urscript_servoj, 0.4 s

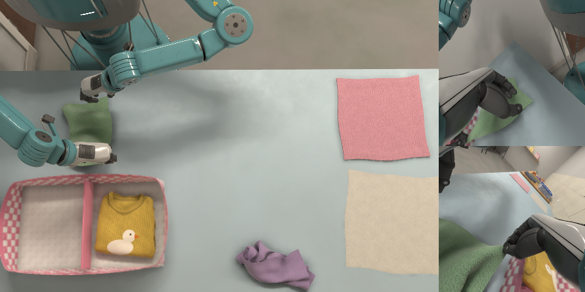R joints 86 -4 -81 47 100 -60 -49, 562 107 856, 0 2 -100, 0 100 2, 0, tips 16 38 125, 20 45 124, 6 49 126. L joints 70 50 -76 126 77 -57 -14, 378 90 848, 0 0 -100, -9 100 0, 25, tips 15 -29 124, 21 -68 125, 4 -69 125. Torso joints 243. Base. Camera 818 418 2042, -23 0 -97, 1 100 0
servoj([1.5010, -0.0619, -1.4063, 0.8137, 1.7490, -1.0466, -0.8493]) # right
rq_move(255) # right
set_thumb([0.016, 0.038, 0.125]) # right
set_index([0.020, 0.045, 0.124]) # right
set_middle([0.006, 0.049, 0.126]) # right
servoj([1.2189, 0.8732, -1.3197, 2.1946, 1.3505, -0.9944, -0.2510]) # left
rq_move(189) # left
set_thumb([0.015, -0.029, 0.124]) # left
set_index([0.021, -0.068, 0.125]) # left
set_middle([0.004, -0.069, 0.125]) # left
set_torso([0.243])
set_base([0.000, 0.000, 0.0000])

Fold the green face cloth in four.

set_thumb([0.019, 0.071, 0.109]) # right
set_index([0.019, 0.029, 0.115]) # right
set_middle([0.005, 0.036, 0.119]) # right
servoj([1.1551, 0.8179, -1.3472, 2.1794, 1.1662, -0.9568, -0.0922]) # left
rq_move(183) # left
set_thumb([0.015, -0.026, 0.125]) # left
set_index([0.021, -0.068, 0.126]) # left
set_middle([0.004, -0.069, 0.126]) # left
